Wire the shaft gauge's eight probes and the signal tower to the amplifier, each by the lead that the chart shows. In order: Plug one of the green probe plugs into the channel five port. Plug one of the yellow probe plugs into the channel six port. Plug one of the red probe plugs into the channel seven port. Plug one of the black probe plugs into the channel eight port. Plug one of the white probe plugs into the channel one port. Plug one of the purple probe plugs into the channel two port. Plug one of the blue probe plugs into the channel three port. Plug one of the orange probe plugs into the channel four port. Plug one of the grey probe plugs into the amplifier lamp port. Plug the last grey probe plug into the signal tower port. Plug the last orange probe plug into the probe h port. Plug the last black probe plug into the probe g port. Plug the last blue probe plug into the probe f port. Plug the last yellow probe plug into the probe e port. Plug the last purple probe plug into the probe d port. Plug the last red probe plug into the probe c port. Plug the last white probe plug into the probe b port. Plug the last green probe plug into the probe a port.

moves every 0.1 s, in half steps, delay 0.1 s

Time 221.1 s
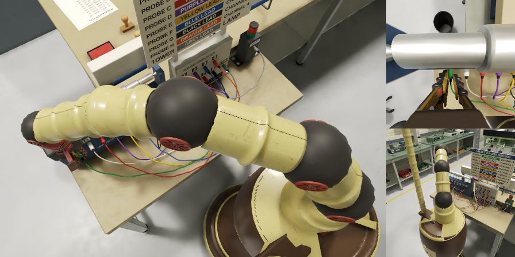C566 R413715315495600505580500561012e504590293

R490496518
R490496518
hold
hold
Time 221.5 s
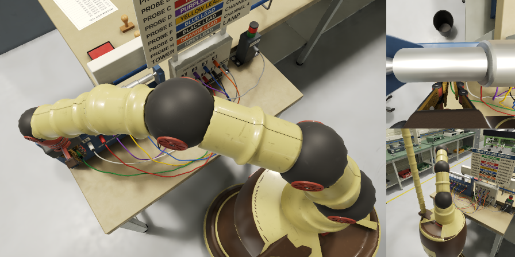C566 R412715316497600504580500560012e503592294

R498494506
R502494502
R504494498
R506494496
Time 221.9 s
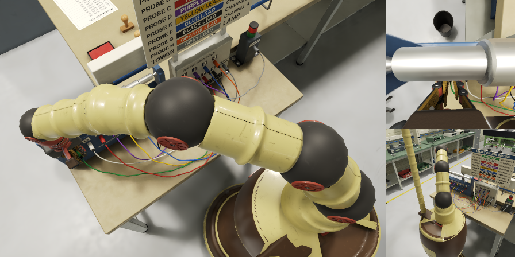C566 R412716316496600505580500560012e503592294

hold
hold
R506494498500500500514
R506494498500500500507
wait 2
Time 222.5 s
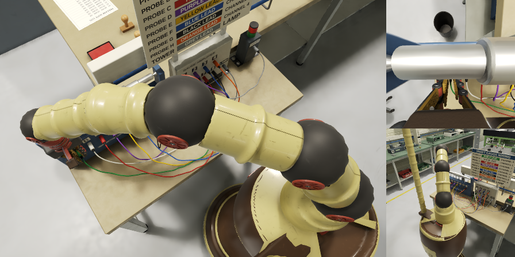C566 R412716316495600505580501561012e504591294

R506494496
hold
R504488498
R504474498
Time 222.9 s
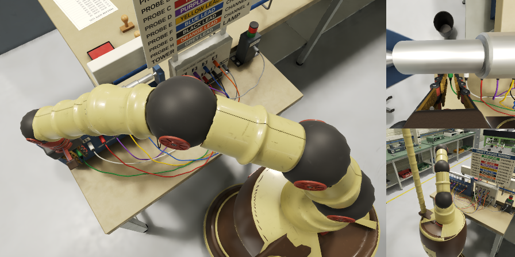C566 R413715316495600505580501561019e504590293

R510454492
R518438482
R531430471500500500521
R539428463
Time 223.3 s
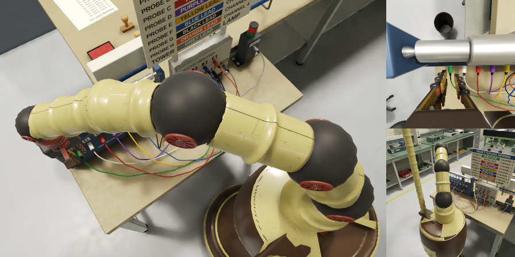C566 R414707314495600505580501560019e508585292

R545432455
R551440449
R551452449
R545462455
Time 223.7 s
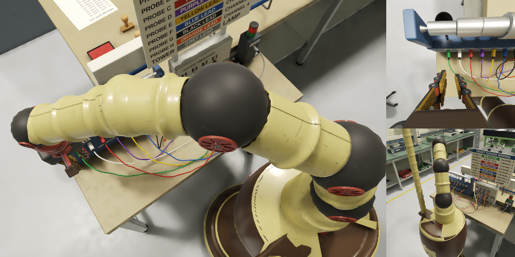C566 R424693305495600506580501560026e519572286

R535472465
R527482475
R516488484
R508494494
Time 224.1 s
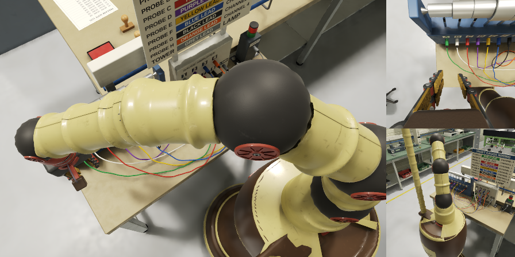C566 R431687296495600506580501560040e526566282

hold
hold
hold
hold
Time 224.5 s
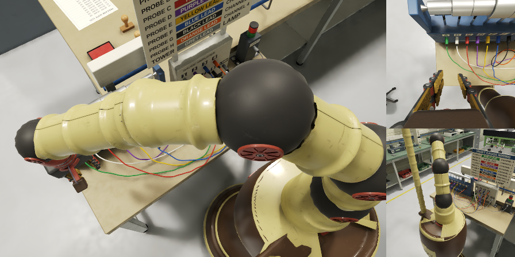C566 R432687296495600505580501560040e526566282

hold
hold
hold
hold
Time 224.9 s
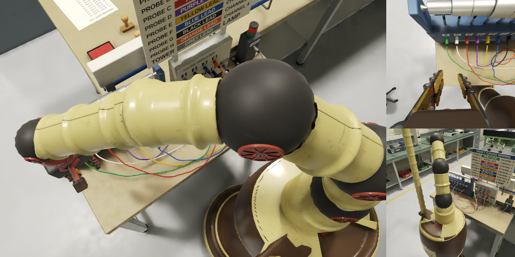C566 R432687296495600505580501560040e526566282

hold
hold
